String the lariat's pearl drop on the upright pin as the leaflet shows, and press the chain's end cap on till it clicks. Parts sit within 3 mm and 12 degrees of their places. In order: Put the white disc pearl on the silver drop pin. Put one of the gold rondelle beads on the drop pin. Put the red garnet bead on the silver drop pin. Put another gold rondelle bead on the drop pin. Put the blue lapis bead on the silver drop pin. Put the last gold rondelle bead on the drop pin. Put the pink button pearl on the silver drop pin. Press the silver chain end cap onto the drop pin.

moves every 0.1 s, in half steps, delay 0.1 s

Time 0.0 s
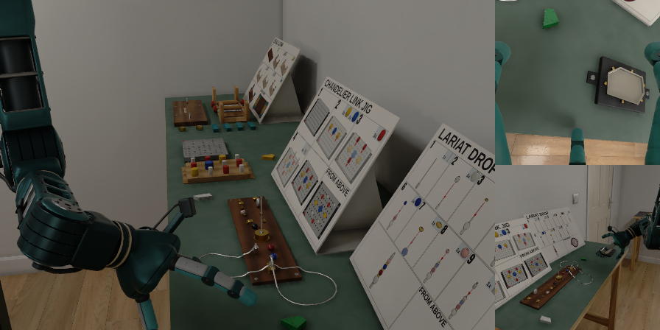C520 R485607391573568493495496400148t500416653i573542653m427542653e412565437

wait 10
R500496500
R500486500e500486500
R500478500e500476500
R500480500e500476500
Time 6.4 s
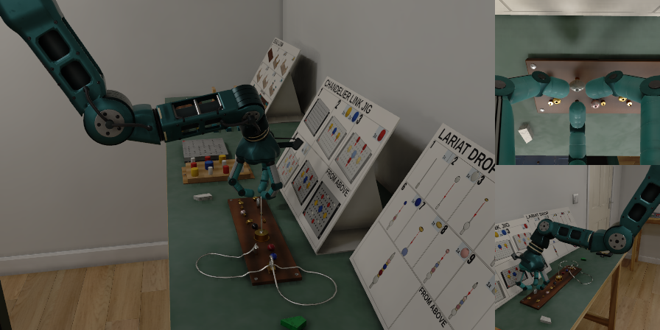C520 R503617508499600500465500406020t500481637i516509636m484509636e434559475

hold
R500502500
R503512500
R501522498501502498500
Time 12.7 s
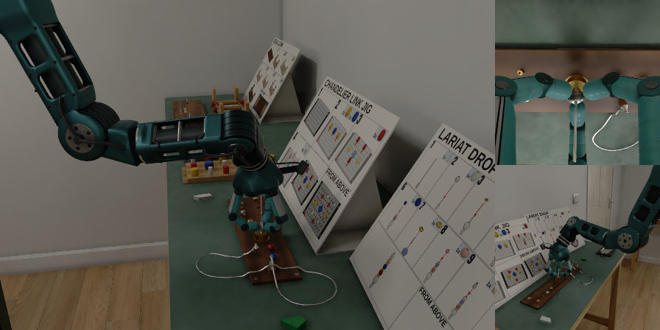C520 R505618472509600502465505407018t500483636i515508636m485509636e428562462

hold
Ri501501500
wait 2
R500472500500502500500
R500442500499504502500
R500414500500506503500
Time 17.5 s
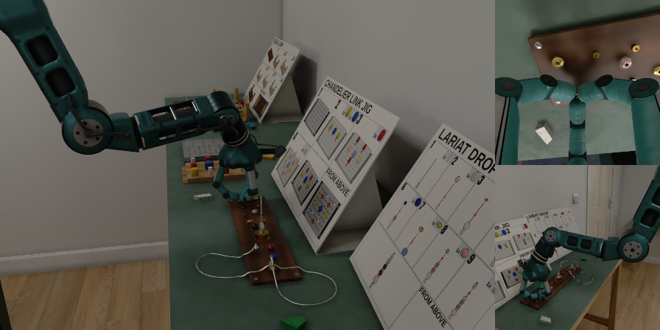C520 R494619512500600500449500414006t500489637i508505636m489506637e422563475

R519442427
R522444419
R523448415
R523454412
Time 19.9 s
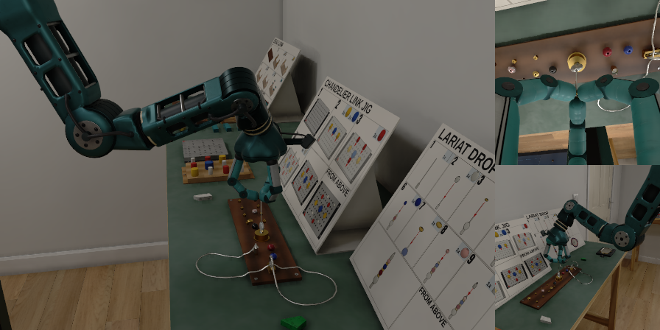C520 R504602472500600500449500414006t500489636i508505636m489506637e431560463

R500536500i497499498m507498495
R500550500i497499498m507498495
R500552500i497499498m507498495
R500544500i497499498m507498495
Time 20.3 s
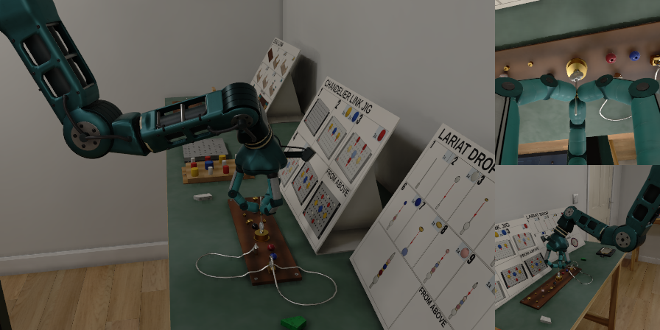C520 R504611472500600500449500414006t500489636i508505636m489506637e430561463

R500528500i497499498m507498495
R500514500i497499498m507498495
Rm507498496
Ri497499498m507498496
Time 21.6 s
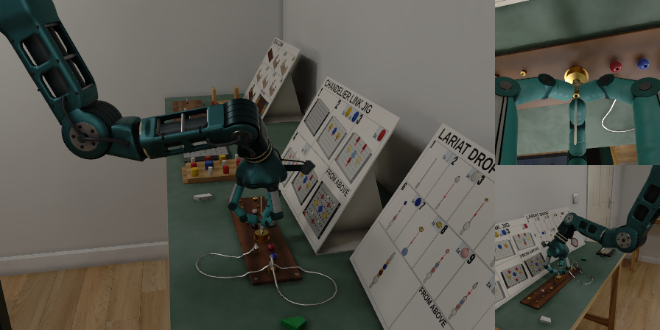C520 R504615472500600500449500414010t500486636i510506636m487507636e429561463

Rm498501500
hold
hold
hold
R500472500
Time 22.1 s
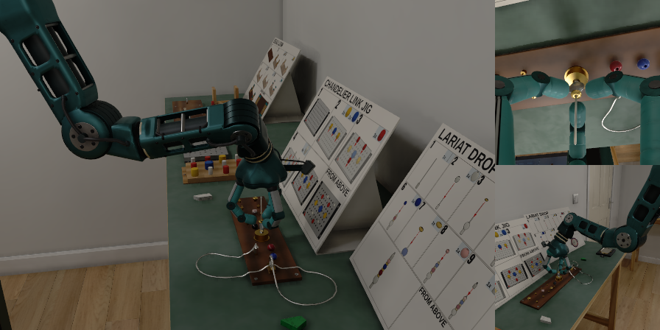C520 R504615472500600500449500414020t500481636i516509636m484509636e429561463

R501444498
R504420495499500502500
R505418486498500503500
R513468465498500503500
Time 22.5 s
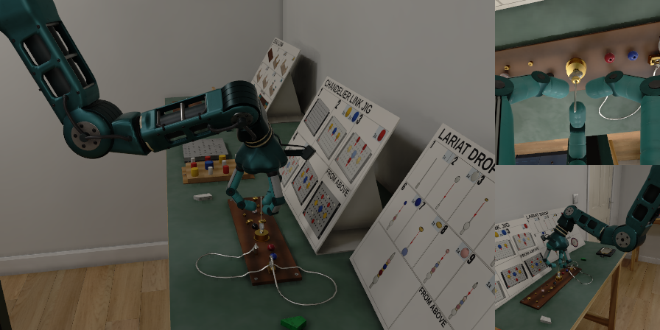C520 R504602472500600500449500414021t500481636i516509636m484509636e432560462

R519534444496500505500
R516572447
R513576462498500503500
R507564480
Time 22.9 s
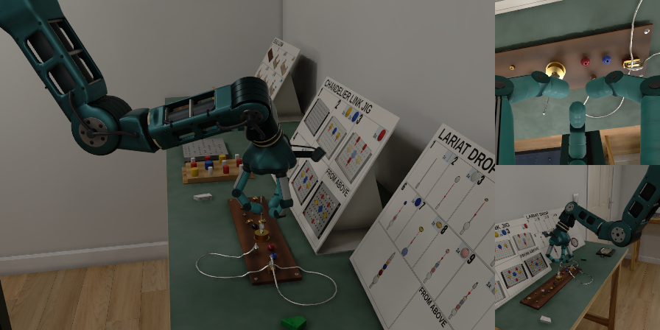C520 R507609462497600498449497414021t500481636i516509636m484509636e436558459

R503548492497500500500
R498526499
R500508500
hold
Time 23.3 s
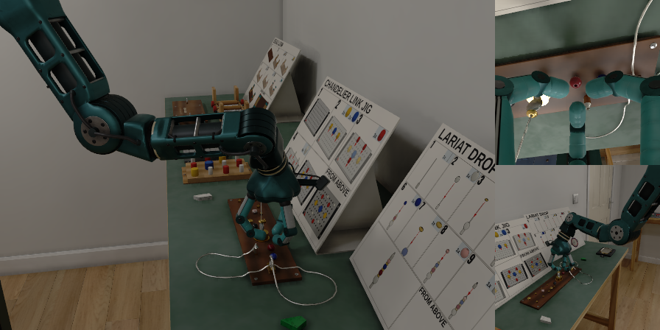C520 R508618460496600497449495414021t500481636i516509636m484509636e437557459

hold
R500516500500502500500
R498530499
R497528500
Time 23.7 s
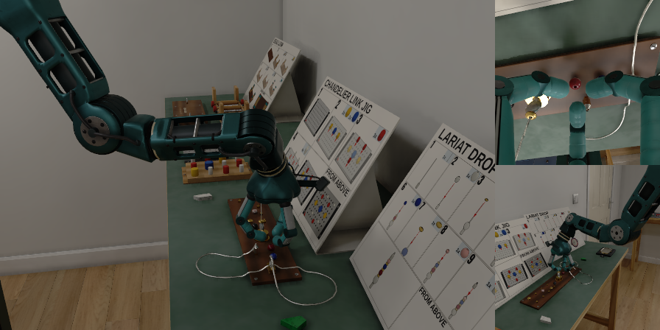C520 R508619460496600497448495415021t500481636i516509636m484509636e436557459

R500516500
hold
hold
R500500500
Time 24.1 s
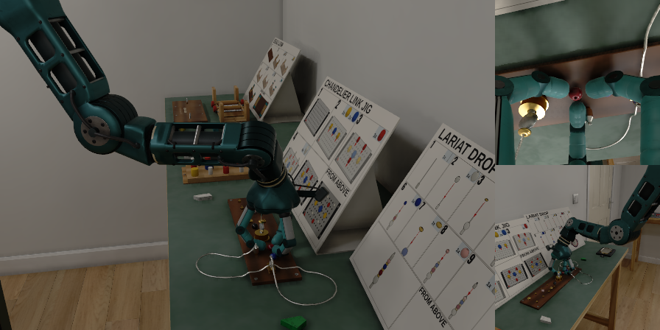C520 R508623460496600497448495415021t500481636i516509636m484509636e437557459

hold
Rt500503500i498499500m502499500
Rt500505500i496498500m504498500
Rt500505500m504498500
Rt500504500i496498500m504497500
Rt500504500i496498500m504497500
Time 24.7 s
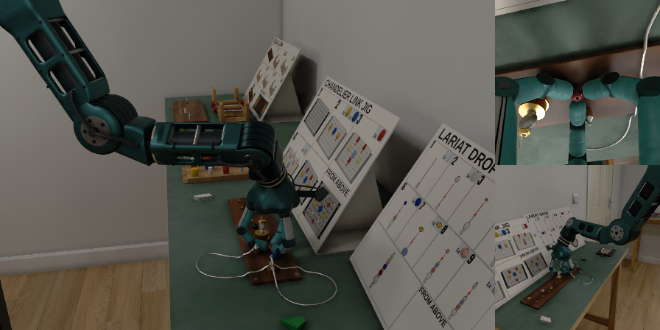C520 R508623460496600497448495415012t500486636i513507636m487507637e437557459

Rt500504500i496498500m502499500
Rt500501499i498499498m502499498
Rt500502497i496498496m505497496
Rt500503497i494497495m506496495
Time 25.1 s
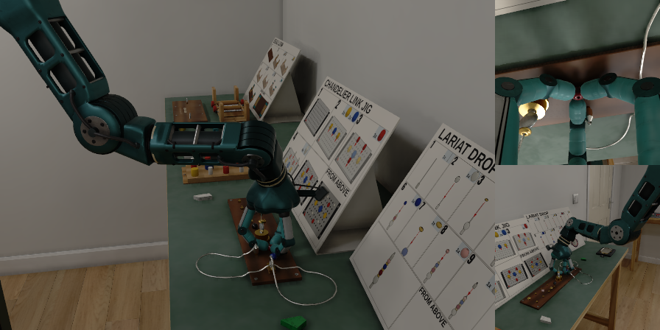C520 R508623460496600497448495415009t500488636i511507636m489507637e437557459

Rt500502498i496498497m505497497
R500498500
R500486500
R500470503
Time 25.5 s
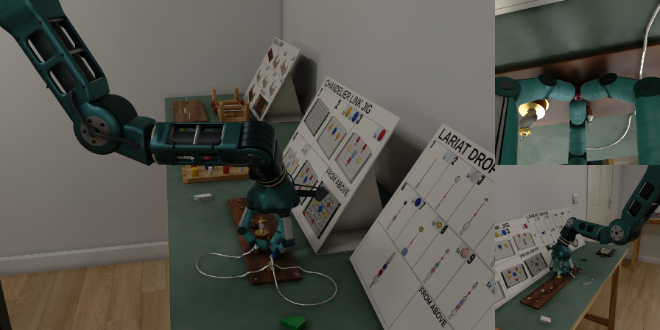C520 R508623460496600497448495415009t500488636i511507636m489506637e436557459

R498452509
R494436515
R491424526
R489418534t500503498i495497496m505497496
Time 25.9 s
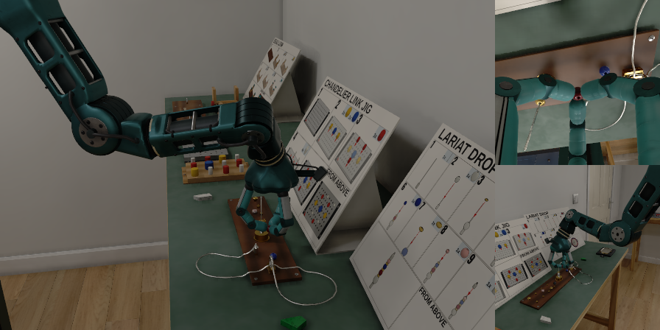C520 R507611462497600497448495415009t500488636i511507636m489506637e435558459

R487424538i494497496m506497495
R488438536t500504497i494496495m507496494
R489466532m507496495
R493490522
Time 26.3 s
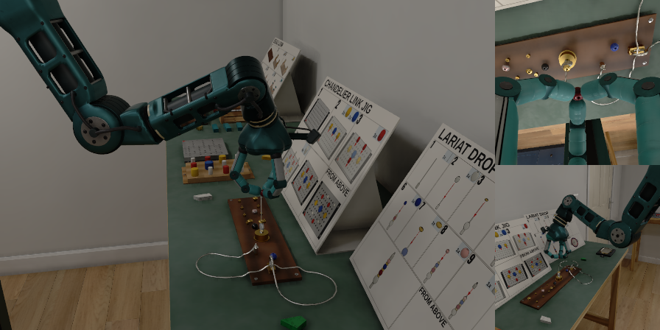C520 R505597470497600496448495415009t500488636i511507636m489506636e435559462

R496502512
hold
R500500500
hold
R500500500
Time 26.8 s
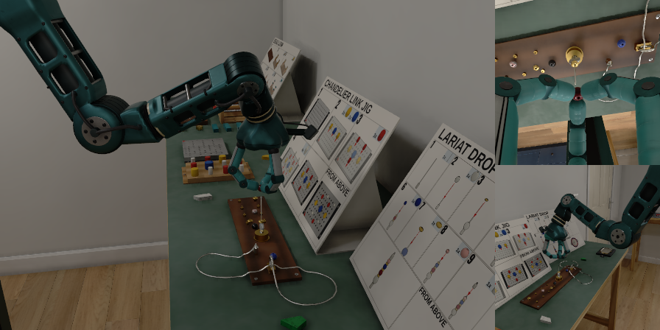C520 R504597472496600497448495415009t500488636i511507636m489506636e434559463

R499508502
R499516504
R499518504
R499514502
R500508500
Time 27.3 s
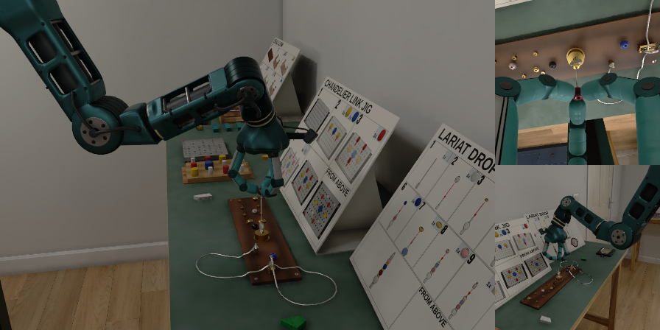C520 R504599473496600497448495415009t500488636i511507636m489506636e434559464

hold
hold
hold
R500516500
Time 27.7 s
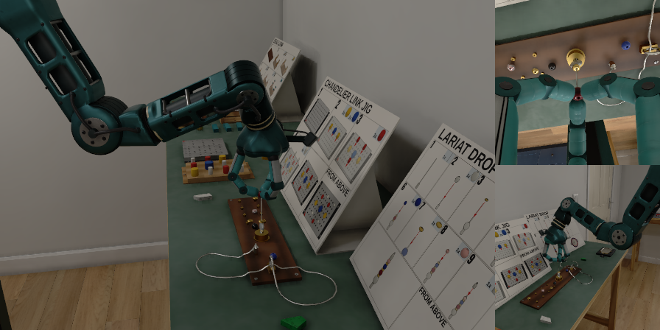C520 R504600473496600497448495415009t500488636i511507636m489506636e433559464

R500536500
R500548500
R500548500
R500540500
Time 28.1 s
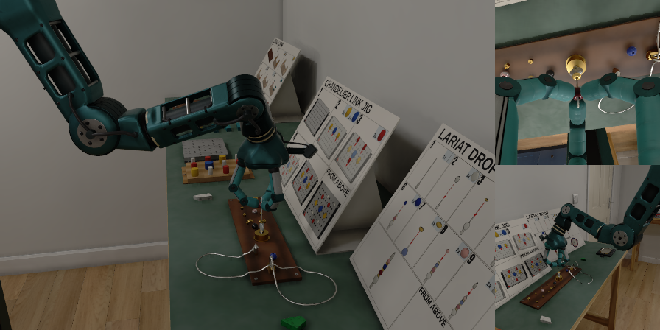C520 R504607473496600497448495415009t500488636i511507636m489506636e432560464

R500528500
R500514500
hold
hold
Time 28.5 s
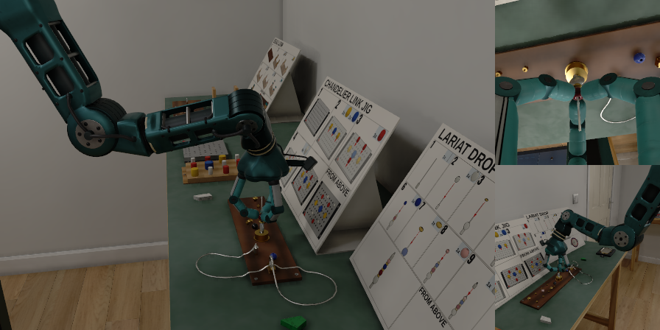C520 R504612473496600497448495415009t500488636i511507636m489506636e431560464

hold
Rt500502499i497498498m504498498
Rt500500499i499500500m501500500
Rt500499500i501500500m499500500
Rt500498500i502501500m498501500
Rt500497501i502501500m497502500
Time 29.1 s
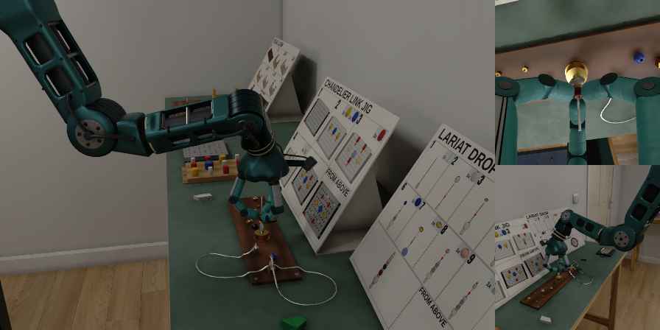C520 R504612473496600497448495415010t500487636i512507636m488507637e431560464

Rt500496500i504502500m496502500
Rt500496500
Rt500497500m498501500
hold
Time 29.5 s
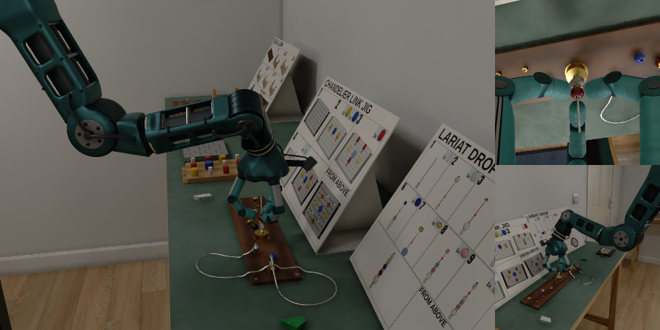C520 R504612473496600497448495415020t500481636i516509636m484509637e431560464

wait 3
R500472500
R499440502
R499418512501502498500
R499418529501504498500
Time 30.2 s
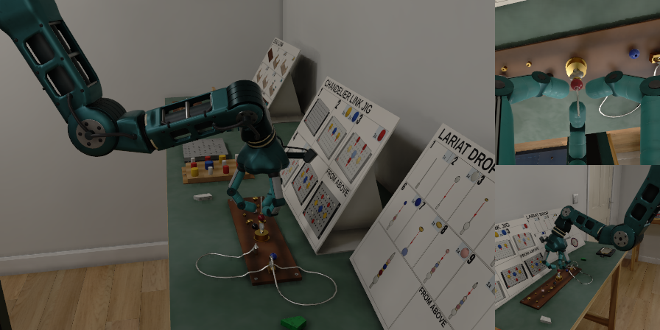C520 R504606473496600497448495415020t500481636i516509636m484509637e432560464

R496448562501504498500
R496486594
R495520608503504500500
R495536608
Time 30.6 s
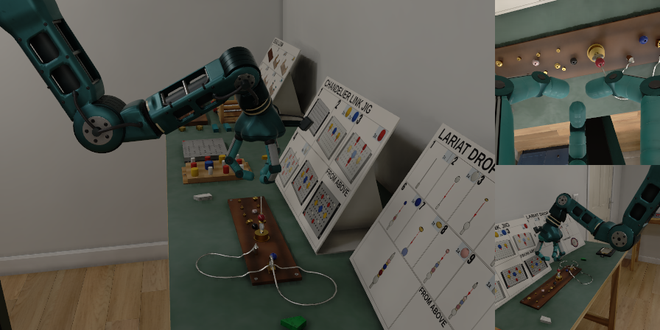C520 R503596485498600498446497416020t500481636i516509636m484509637e433560468

R494550602501504498500
R494556595501504498500
R494560582502504497500
R497560568502504497500
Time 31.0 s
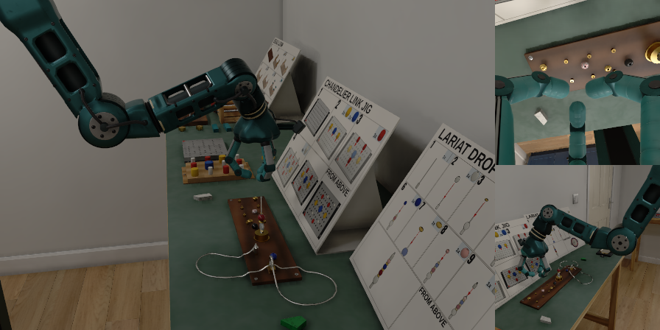C520 R502605507498600498444497417020t500481636i516509636m484509637e431560475

R497554545502504497500
R499544524
R500526507
R500510500
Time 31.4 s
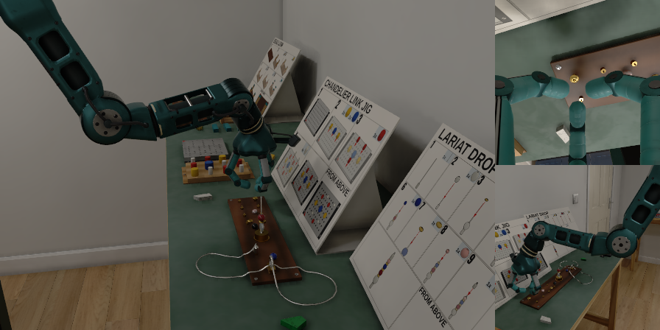C520 R501617517499600499441499419020t500481636i516509636m484509637e430560479

hold
hold
R500516500
R500532500
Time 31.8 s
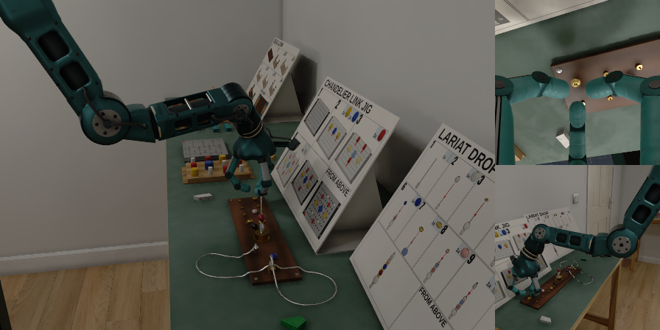C520 R501617517500600500442500419020t500481636i516509636m484509637e430560479

R500530500
R500516500501502498500
R500506500
hold
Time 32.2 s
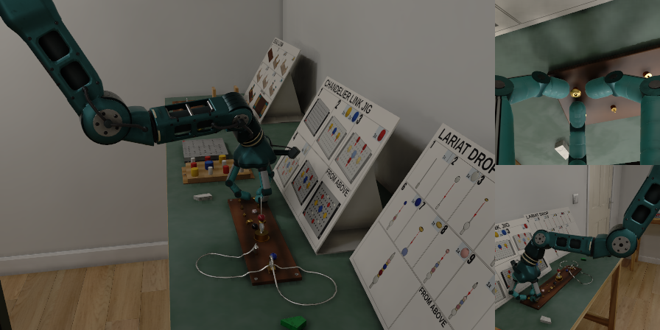C520 R501623517500600500441500419020t500481636i516509636m484509637e430560479

hold
Rt500505500i496498500m504497500
hold
Rt500505500i496498500m504497500
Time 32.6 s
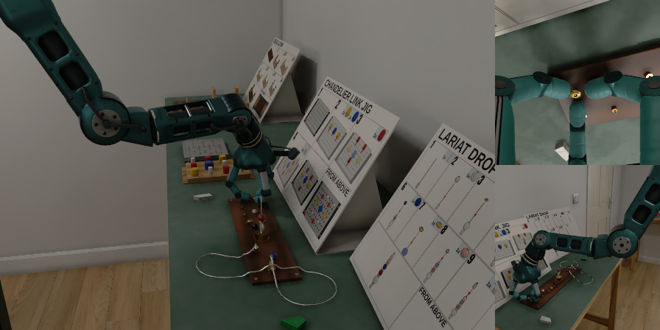C520 R501623517500600500441500419016t500484636i514508636m486508637e429560479

Rt500504500i496498500m505497500
Rt500504500i496498500
Rt500499500i496498500m502499500
Ri496498500m500500499
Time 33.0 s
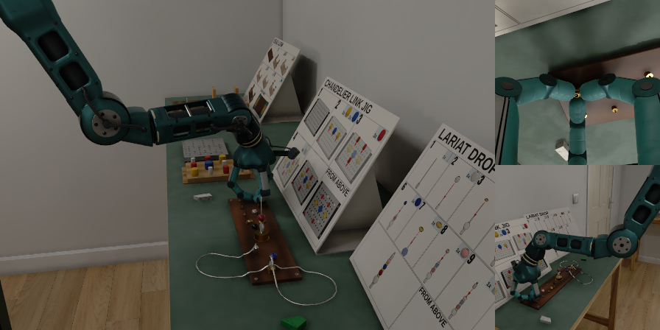C520 R501623517501600500441500419007t500488637i510506636m490506637e429560479

Rt500500499i500500499m501499499
R500502500t500503499i498499498m504498497
Rt500504499i498499498
R500494500
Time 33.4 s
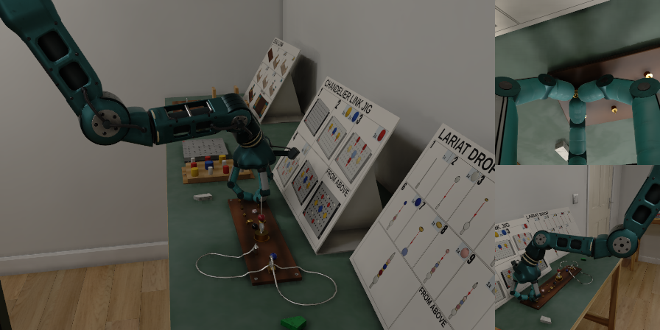C520 R501623517501600500441500419006t500487636i509505636m490506637e429560479

R500480497m504498497
R502464487m504498498
R501452468
R502446447
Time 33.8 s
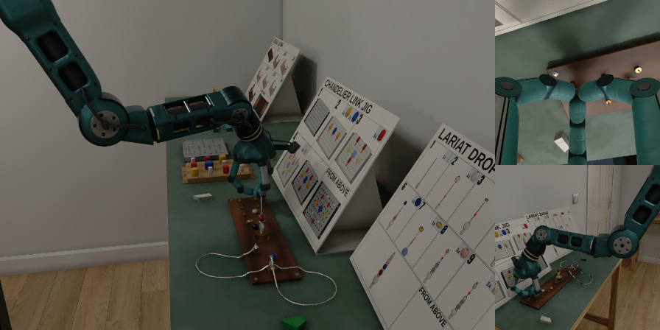C520 R501618515501600500441500419006t500488637i509505636m490506636e429560478

R503442428t500503498
R505444416i497498498
R505450409t500504497i496498497m505498497
R506456408m505498497
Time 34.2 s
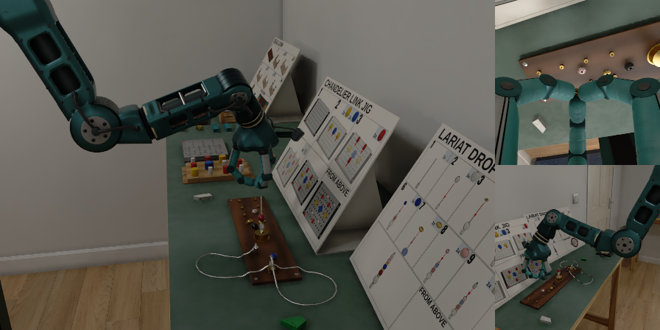C520 R502606500501600500441501419006t500488637i509505636m491505637e428561473

R506460405499498502500m505498497
R507466410m505498497
R505474419m505498497
R503488435
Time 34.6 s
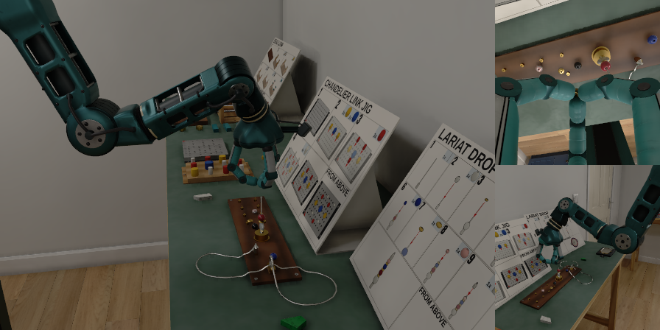C520 R503598481501600500441501419005t500488637i509505636m491505637e430561467

R502502454
R502508474
R500506490
R501502498
